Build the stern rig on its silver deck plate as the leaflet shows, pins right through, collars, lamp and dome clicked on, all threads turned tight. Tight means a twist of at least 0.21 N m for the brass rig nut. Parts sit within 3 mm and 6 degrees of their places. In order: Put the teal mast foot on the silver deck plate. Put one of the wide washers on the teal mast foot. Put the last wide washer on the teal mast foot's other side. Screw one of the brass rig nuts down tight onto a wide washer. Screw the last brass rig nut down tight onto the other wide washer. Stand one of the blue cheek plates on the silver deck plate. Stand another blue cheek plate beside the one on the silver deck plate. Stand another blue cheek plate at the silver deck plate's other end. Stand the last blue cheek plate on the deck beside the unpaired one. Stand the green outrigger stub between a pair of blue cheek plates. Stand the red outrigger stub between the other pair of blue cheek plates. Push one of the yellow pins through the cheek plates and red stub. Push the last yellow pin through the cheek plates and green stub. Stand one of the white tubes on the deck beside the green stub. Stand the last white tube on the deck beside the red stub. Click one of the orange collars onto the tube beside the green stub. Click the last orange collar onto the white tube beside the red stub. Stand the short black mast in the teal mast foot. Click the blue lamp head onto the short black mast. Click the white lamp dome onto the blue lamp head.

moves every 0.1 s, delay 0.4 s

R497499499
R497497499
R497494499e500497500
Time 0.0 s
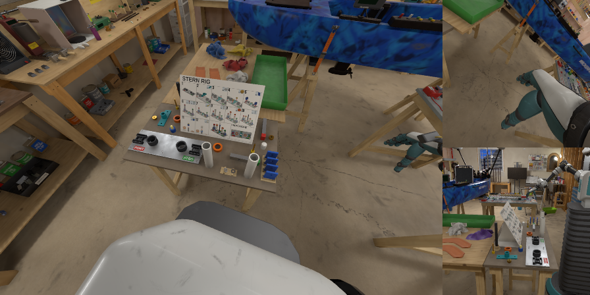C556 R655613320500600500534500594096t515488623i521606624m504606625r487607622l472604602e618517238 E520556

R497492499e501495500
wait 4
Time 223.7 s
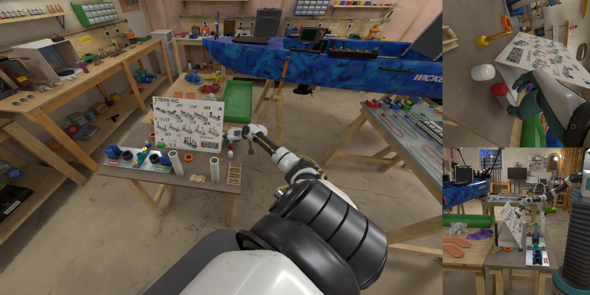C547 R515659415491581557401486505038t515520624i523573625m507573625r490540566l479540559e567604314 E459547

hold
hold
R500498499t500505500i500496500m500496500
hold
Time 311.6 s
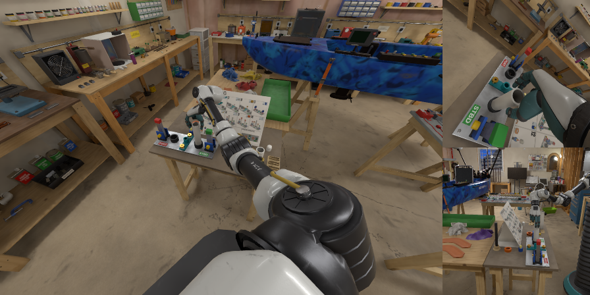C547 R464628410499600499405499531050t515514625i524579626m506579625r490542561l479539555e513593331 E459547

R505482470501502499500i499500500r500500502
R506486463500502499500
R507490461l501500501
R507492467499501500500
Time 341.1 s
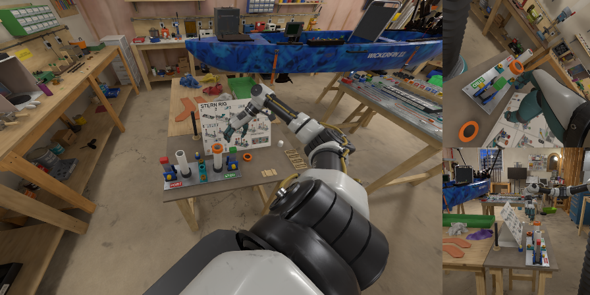C547 R519626384490599503408492461067t515506624i523587625m506588625r490540566l478540559e578579323 E459547

R519531498499505496500
R512521497499504497500
R506512497
R502504498
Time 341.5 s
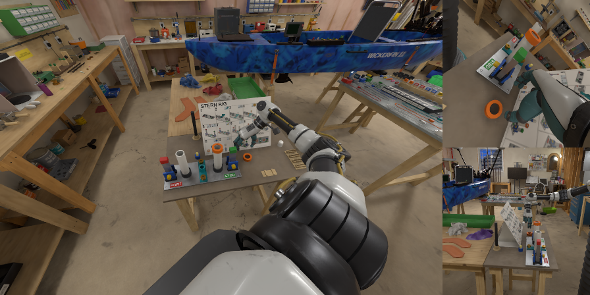C547 R533647388497600501403497476067t515506624i523587625m506588625r490540566l478540559e577585321 E459547

hold
hold
hold
hold
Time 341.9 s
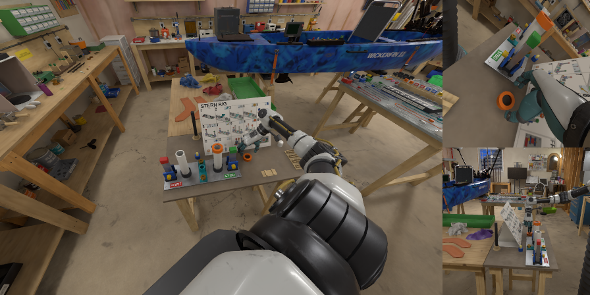C547 R538655387500600500402500481067t515506624i523587625m506588625r490540566l478540559e576589319 E459547

hold
R499507499
R498515499
R498519498
R499516498
R500513499
R499511499
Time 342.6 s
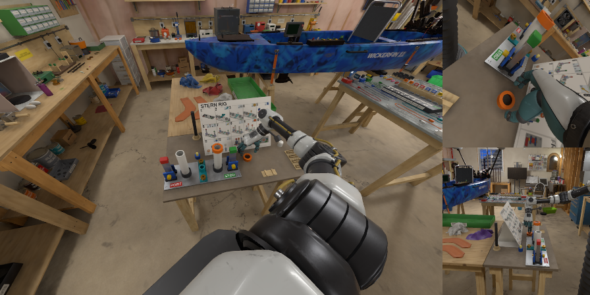C547 R538656387500600500402500481067t515506624i523587625m506588625r490540566l478540559e575590319 E459547

hold
R499501498
hold
Rt500506500i500494500m500495500
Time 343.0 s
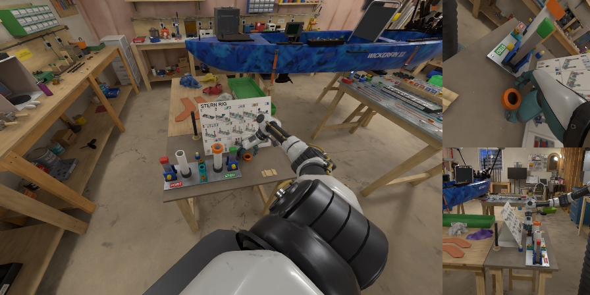C547 R537664387500600500402500481067t515506624i523587625m506588625r490540566l478540559e571595319 E459547

hold
Rt500506500m500495500
Rt500505500i500495500m500495500
Rt500504500i500495500m500495500
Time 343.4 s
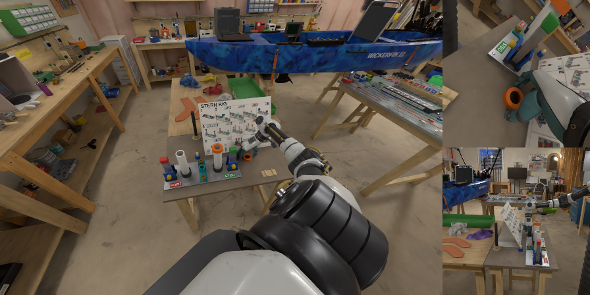C547 R537666387500600500402500481067t515506624i523587625m506588625r490540566l478540559e569596319 E459547

Rt500504500i500495500m500495500
Rt500504500i500495500m500495500
Rt500504500i500495500m500495500
Rt500499500i500501500m500495500
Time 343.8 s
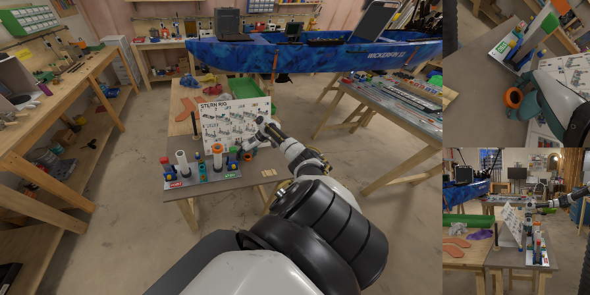C547 R537666387500600500402500481052t515513624i523580625m506581625r490540566l478540559e570596319 E459547

Rt500505500i500499500m500499500
Rt501513498i500495499m500496498r500500498l501500498
Rt501522496i499490498m500493497r500500497
Rm500491497l501500497
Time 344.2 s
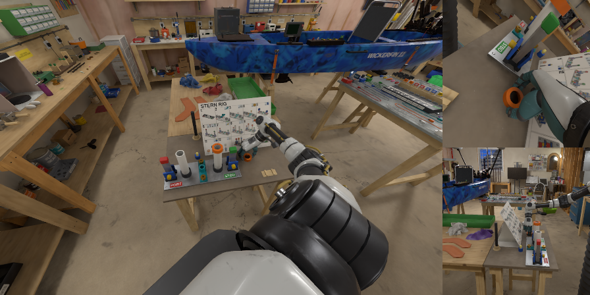C547 R537666387500600500402500481046t515515624i524576625m506576625r490540566l478540559e570596319 E459547

Rt501520496i499489498m499489497r500500497
Rr500500497l500500498
Rt502520496l500500498
Rr500500497l500500498
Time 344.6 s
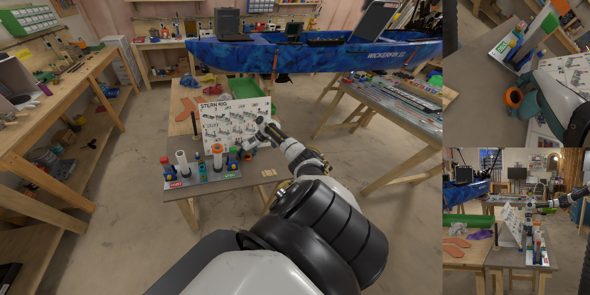C547 R537666387500600500402500481044t515517624i524576625m506576625r490540564l479540557e570596319 E459547

R499496499
R498489499m500490498r500501497l500501498
R495481501
R486475503500501500500
R474471506500502500500r499501499l500501498
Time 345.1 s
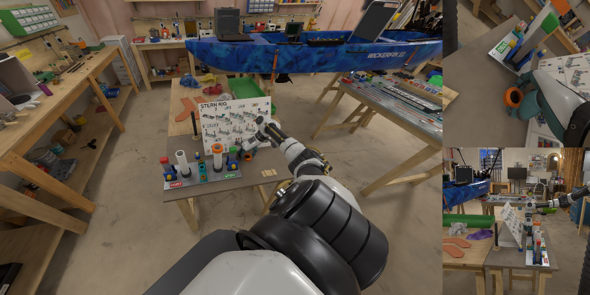C547 R537666387500600500402500481043t515517624i524575625m506575625r491540560l479540554e570596319 E459547

R462467507500503500500
R454464505499503500500
R449462501r500501499
R446462498500502501500
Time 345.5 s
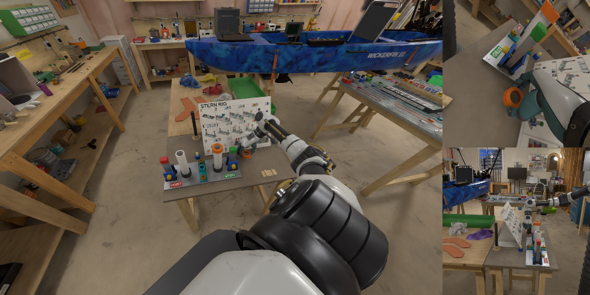C547 R534659388500600500402500481043t515517624i524575625m506575625r491541558l479541553e571594319 E459547

R445462493
R446462489500502500500
R448463484
R449463479
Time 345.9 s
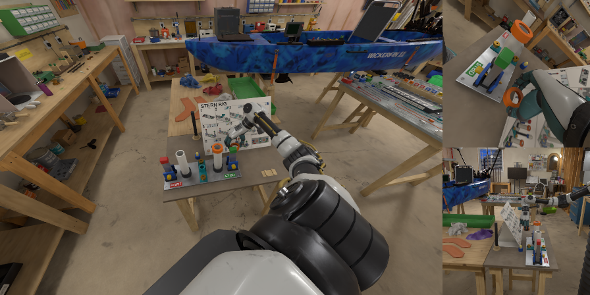C547 R516645390500600499401500484043t515517624i524575625m506575625r490542557l478542551e566595322 E459547

R453465475501501501500
R458466472
R467471472500501500500
R473474474500501499500
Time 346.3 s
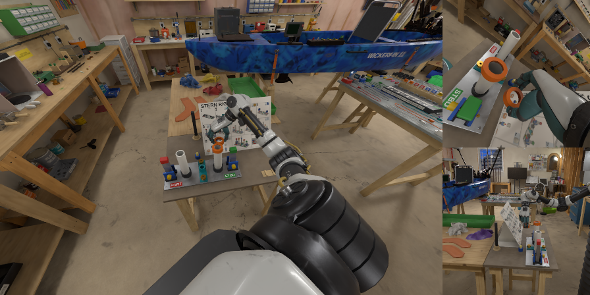C547 R494630386500600499401500487043t515517624i524575625m506575625r490542556l478542551e555600324 E459547

R481482481
R487486487
R494493493
hold
